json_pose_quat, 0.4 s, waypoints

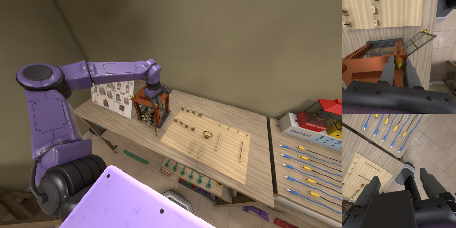R 462 -479 400, 0 0 -100, -71 -71 0, 94. L 501 316 225, 0 0 -100, -96 27 0, 23. Base. Head 26 50. Camera 119 34 693, 58 28 -77, 44 -90 0
{"right": {"position": [0.462, -0.479, 0.400], "rotation": [0.001, 0.924, -0.383, 0.002], "gripper": 0.094}, "left": {"position": [0.501, 0.316, 0.225], "rotation": [0.001, 0.604, -0.797, 0.000], "gripper": 0.023}, "base": [0.000, 0.000, 0.000], "head": [0.455, 0.873]}

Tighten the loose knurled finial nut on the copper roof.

{"left": {"position": [0.501, 0.316, 0.226], "rotation": [0.001, 0.389, -0.921, 0.000], "gripper": 0.000}, "base": [0.000, 0.000, -0.001]}
